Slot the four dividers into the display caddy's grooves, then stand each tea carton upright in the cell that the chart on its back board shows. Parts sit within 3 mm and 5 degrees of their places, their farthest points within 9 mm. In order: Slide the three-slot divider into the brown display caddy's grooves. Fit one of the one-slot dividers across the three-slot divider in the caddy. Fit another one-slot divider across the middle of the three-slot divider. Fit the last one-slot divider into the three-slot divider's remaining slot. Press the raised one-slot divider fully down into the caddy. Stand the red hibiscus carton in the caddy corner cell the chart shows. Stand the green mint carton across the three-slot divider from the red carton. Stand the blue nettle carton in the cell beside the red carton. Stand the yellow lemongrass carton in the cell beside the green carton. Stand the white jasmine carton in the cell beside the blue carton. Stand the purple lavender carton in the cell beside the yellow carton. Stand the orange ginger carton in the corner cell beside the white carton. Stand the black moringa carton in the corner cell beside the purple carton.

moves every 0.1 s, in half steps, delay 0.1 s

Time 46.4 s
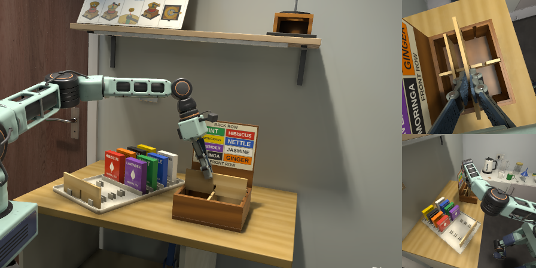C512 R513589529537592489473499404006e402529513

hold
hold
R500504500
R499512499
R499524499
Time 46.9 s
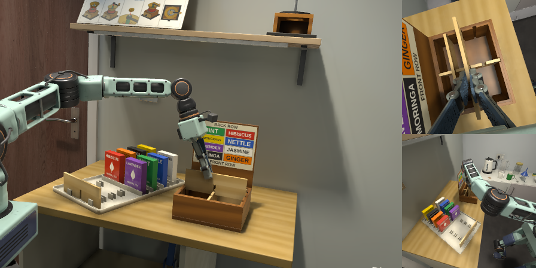C512 R513590529538592489473500404006e402530513

R499534501
R500540500e497530506
R500542500500500500500e497528506
R500540500
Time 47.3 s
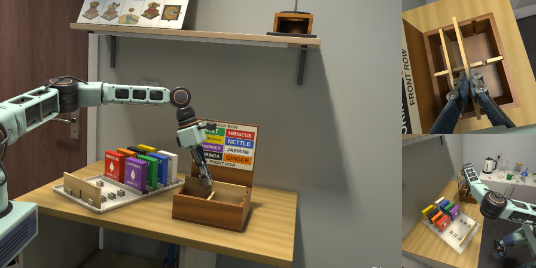C512 R513598529538592489473500404006e401535514

R500534500
R500528500
R500518500
hold
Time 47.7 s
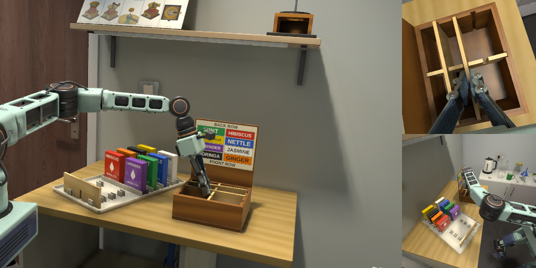C512 R513604529538592489473500404006e401537514

R500502500
hold
hold
R500502500500500500513
hold
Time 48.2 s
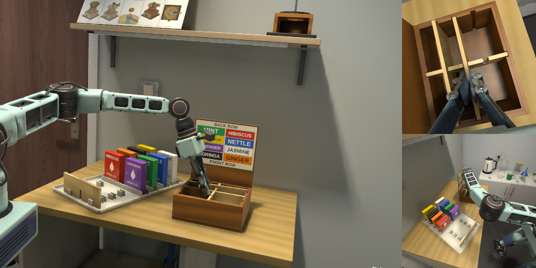C512 R513604529538592489473500404008e401538514

R500500500
hold
R500492500
R500480500
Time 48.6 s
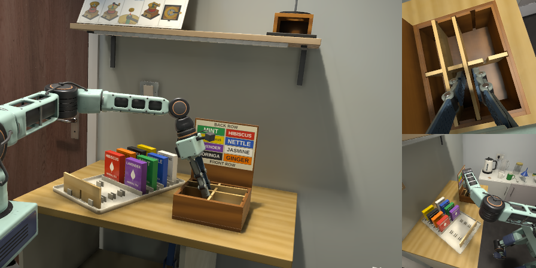C512 R513604529538592489473500404019e401537514

R497462500
R493448501500496500500
R479446500500488500500
R460456501499476501500
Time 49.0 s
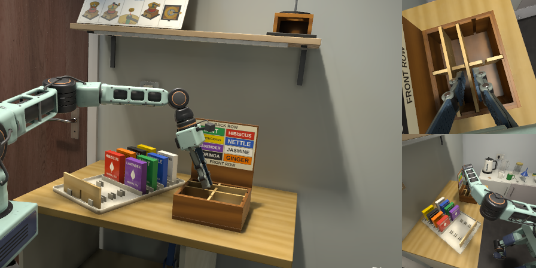C512 R512595529539592490475500403019e400533514

R453468502499466501504
R456480502500464500500
R459490502500464500500e451466490
R459494502499462501500e458468489
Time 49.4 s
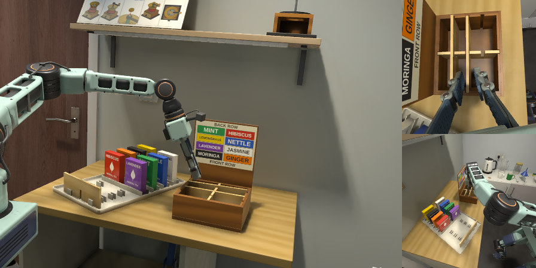C512 R501589530540592501503500400023e386522512

R459494502499462501500e462464485
R457496501499464501500e465462483
R456496502501464501500e470462482
R459498502501462501500
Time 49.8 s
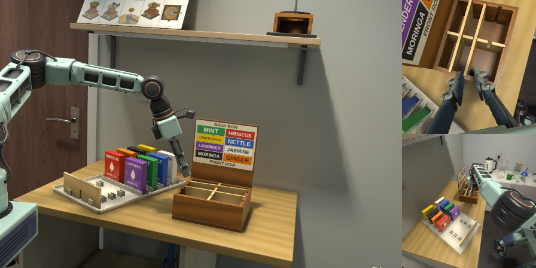C512 R491588530538592513532500405023e378514508

R459498502500462500500
R459500502499462501500
R456500502499462501500
R457500501500462500500
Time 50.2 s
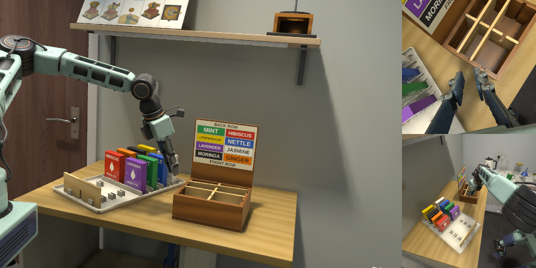C512 R482587530532592523558500418023e374505503

R457500504500464500500
R457500504499464501500
R457500504499462501500e495472480
R457502501500462500500e497474481
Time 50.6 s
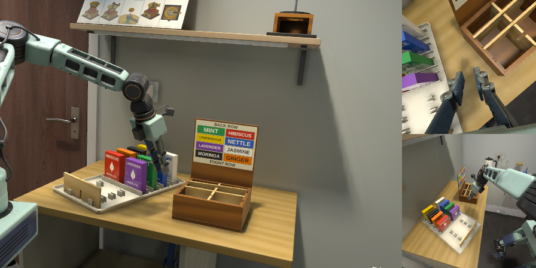C512 R472587531525592531579500438023e371498498

R457502501501462501500e498474480
R457502501500462503500e502474479
R457502501499464501500e504476480
R457502504500464500500e502476482
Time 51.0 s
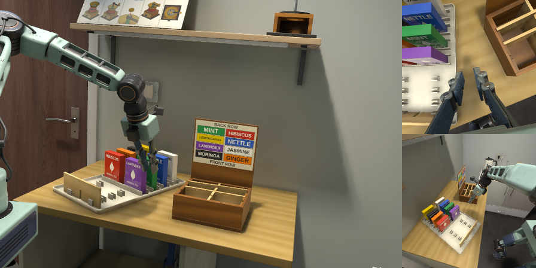C512 R463588531515592537593500463023e371492493

R456502502500462500500e504478483
R457502501499462501500e505482485
R457502501499462501500e505484485
R456502502501462501500e506484486
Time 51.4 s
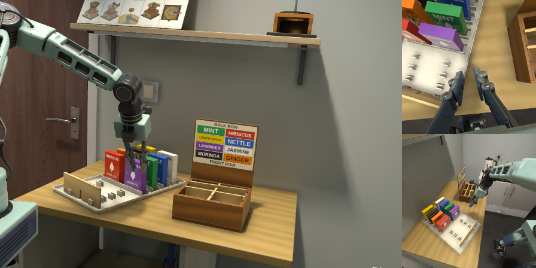C512 R454588531504592540600500491023e372488489

R456502502501462501500
R457502501500462500500
R457504501499464501500
R457504501499464501500
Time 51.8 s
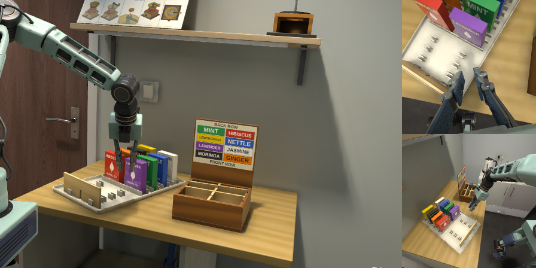C512 R444588532492592539598500519023e373485487

R457502501500462500500
R456504502501462501500e503496494
R457504501501462501500e501500499
R457504501500462500500
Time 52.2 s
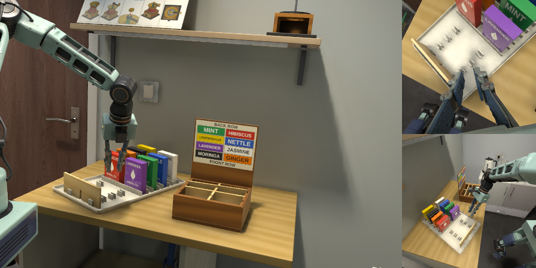C512 R434589532481591536589500547023e373484485

R457504501499462501500
R457506501499464501500
R455510501500464500500
R443514500501464501500
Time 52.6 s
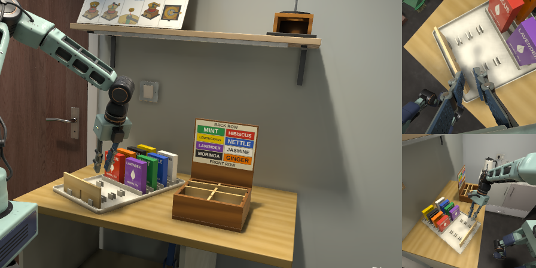C512 R425591532472591529572500570023e373483484

R446516500501472501500e484504501
R460518501500484500500e483506502
R476516500
hold
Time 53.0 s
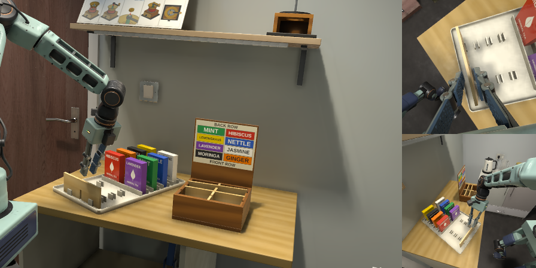C512 R415594532468591525561500579023e370483484

R500500500
hold
hold
R500506500
R499514501
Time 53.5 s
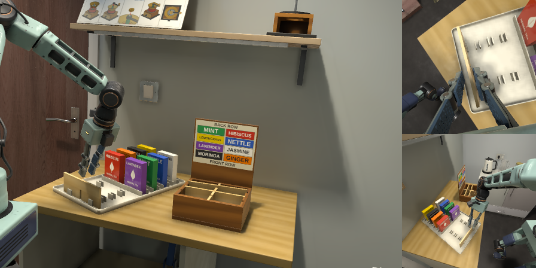C512 R415595532468591525561500579023e370483484

R499526501501500501500
R497534503
R497538503
R494536503
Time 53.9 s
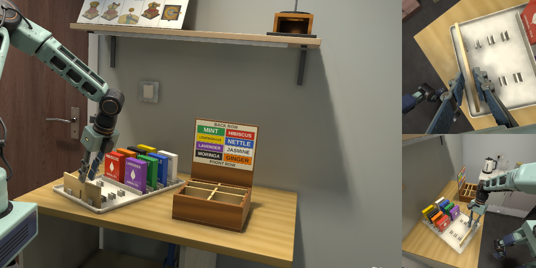C512 R415602532467591525561500579023e371487488

R497526503e499518517
R499516501
R500508500
hold
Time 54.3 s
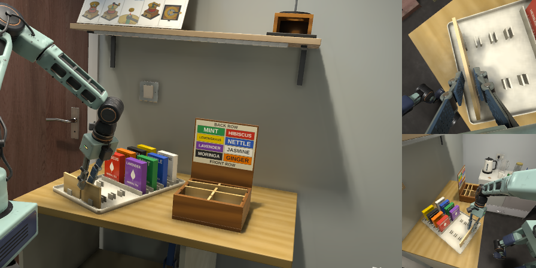C512 R414606533467591525561500579023e371489490

R500500500
R499500501500500500477
hold
hold
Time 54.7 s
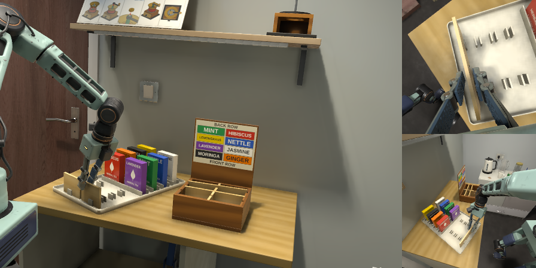C512 R414606533467591526561500579011e371489491

hold
hold
hold
R500498500
R500486500
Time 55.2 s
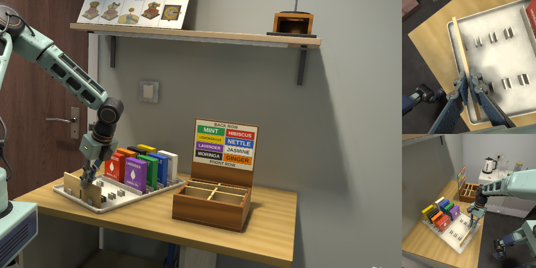C512 R414606533467591526561500579006e371489491

R500468500
R501446499
R503430500500504500500e491466463
R507424499499518501500e485466457
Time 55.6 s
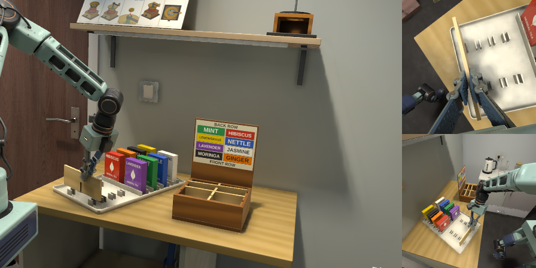C512 R414595533468591526562500578006e370483484

R514428498499530501500e484468452
R521440497500536503500e485472457
R524454497501538501500e485482468
R529466496500536500500
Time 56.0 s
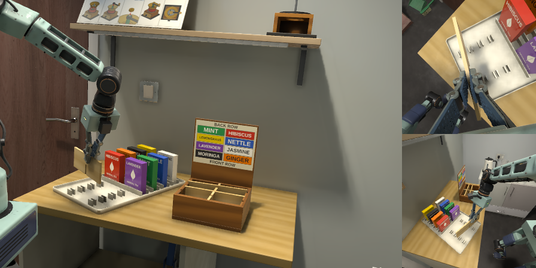C512 R419581532474591533580501560006e366477475

R533468495499536501500
R538474495499538501500
R541478495499538499500
R543482494499538499500
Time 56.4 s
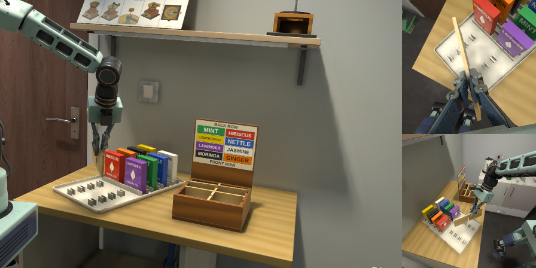C512 R427575531485591538594501535006e364476472

R544486492500538500500
R546490494500538500500
R546492494499538501500e491516519
R547492492499538501500e489520524
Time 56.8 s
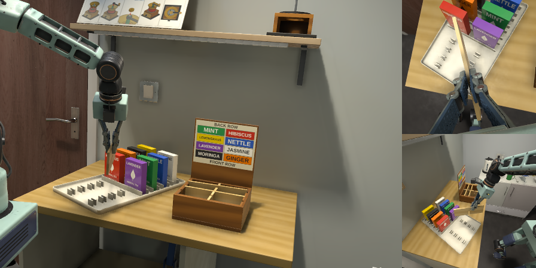C512 R437573529496591540600502506006e362478475

R547496492499536499500
R547498492499538499500
R547498492500538500500
R548498494500538500500
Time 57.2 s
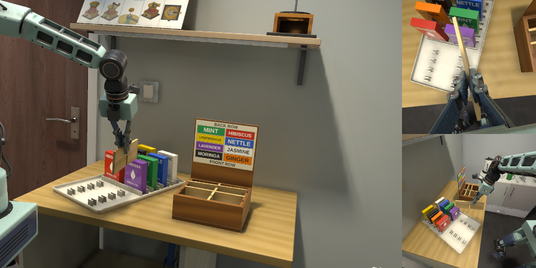C512 R447572528507592539597502477006e361483479

R548500494499538499500
R546502494499538499500
R547502492500538500500
R547502492500536500500
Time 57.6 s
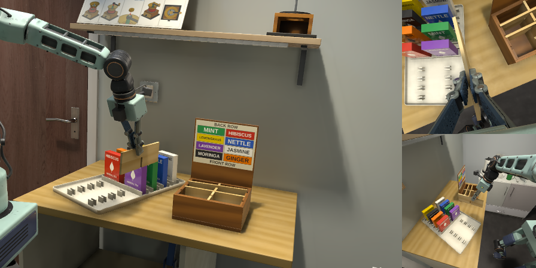C512 R458573526518592535586502450006e361488486

R547504492499536499500e505534536
R546506494499538499500e507538537
R547504492500538500500e512536535
R547504492500536500500e515534532
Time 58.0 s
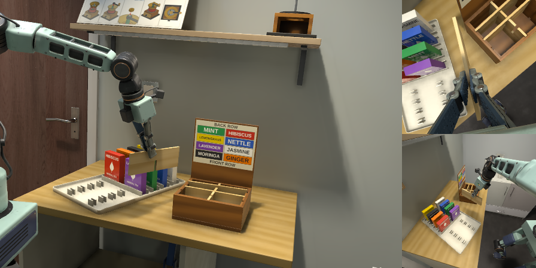C512 R468574525526592528569502427006e364495493

R546504494500538497500
R546508494499538499500
R546506494500538500500
R548508494500538500500
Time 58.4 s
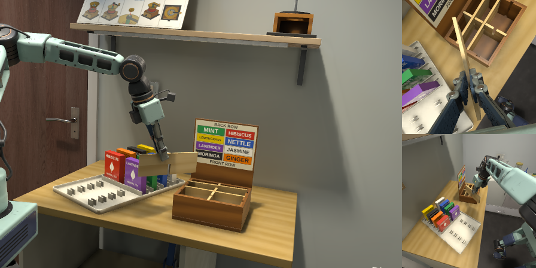C512 R479575524533593518545501411006e368503500

R546508494500536500500
R544508495500536500500
R546508494499538499500
R546510494499538499500
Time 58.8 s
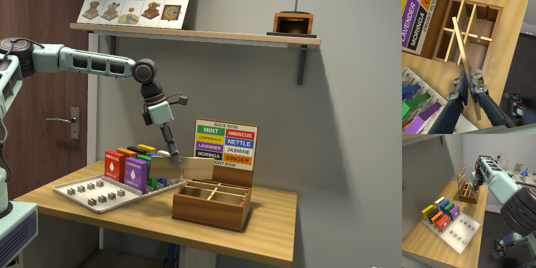C512 R489577522537593507518501402006e376511506

R546510494501538499500
R546512494501538499500
R547514492500536500500
R556518493500534500500e563542516
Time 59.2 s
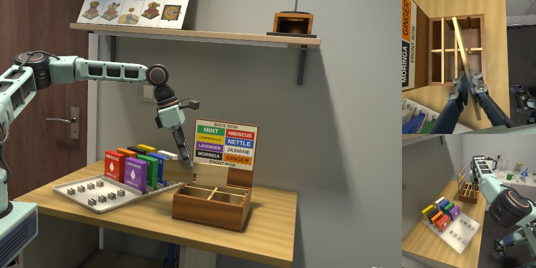C512 R498580521537593498492500400006e383517510

R560520492500532500500
R550520493500520500500
R536516495501508499500
R519506497
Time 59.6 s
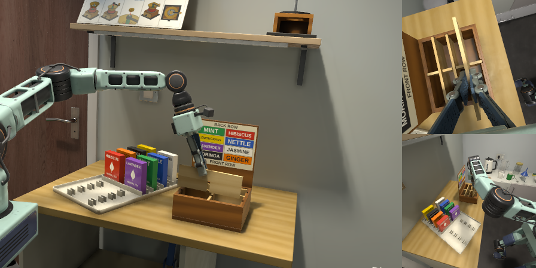C512 R510584519535593490473500404006e398525512

R504502499
hold
hold
R500500500
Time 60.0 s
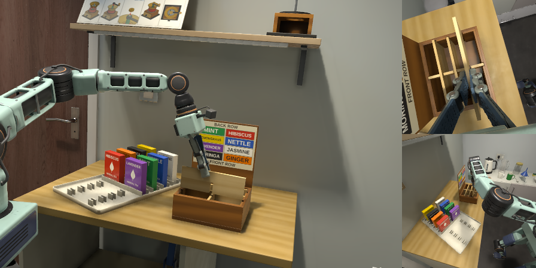C512 R510585519536593490473500404006e398525512

R501502501499502501500
R500506503497502503500
R500508503
R500508503
